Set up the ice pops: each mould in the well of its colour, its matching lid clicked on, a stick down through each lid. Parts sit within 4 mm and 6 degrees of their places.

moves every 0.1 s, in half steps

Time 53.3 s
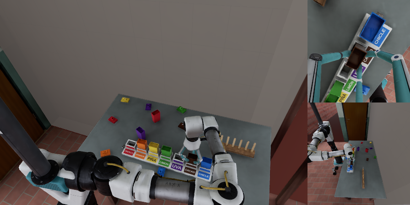C544 R529761410502600502460503408033t500472699i519510698m484511698e538672322

Rt500515496i499493499m503489498
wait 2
Rt500507498i500496499m502494499
R498496500t500499500i500499500m500499500
R498494500i501500500m499500500e501506496
R498490500t500499500i502501500m498501500e501506496
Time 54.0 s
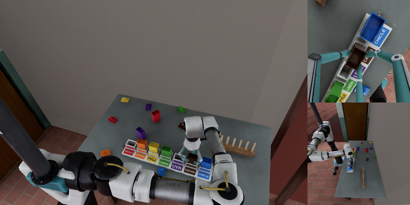C544 R529761410503600502460503408036t500470700i520511698m483512698e538672322

R496476499t500499500i503501500m497501500e499504494
R494458501t500498500i503501500m497501500e501500494
R486436516500490500500t500492500i509505501m489505501e502498511
R475422540500480500500t500488500i513508501m485508501
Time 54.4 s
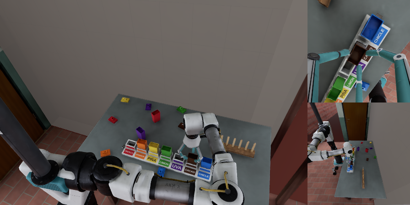C544 R528754411502600502462503407051t500464700i527515699m475516699e538672321

R458424571500472502500t500491500i511507501m487507501
R445438597498468502500t500497500
R435456615498466500500i502502500m497501500
R431470624498464500500
